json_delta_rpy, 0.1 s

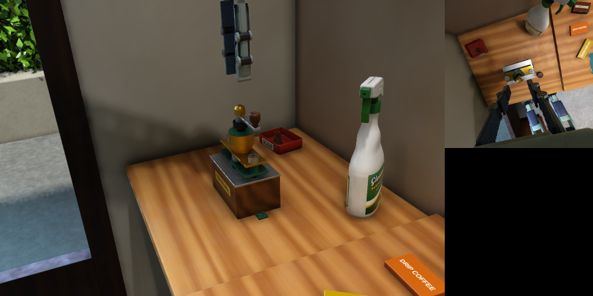R 544 62 272, 0 0 -100, -13 -99 0, 45. Base. Camera 195 -597 466, 38 82 -43, 89 -45 -7

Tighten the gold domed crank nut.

{"arm": {"position": {"x": -0.6, "y": -0.3, "z": 2.0}}}
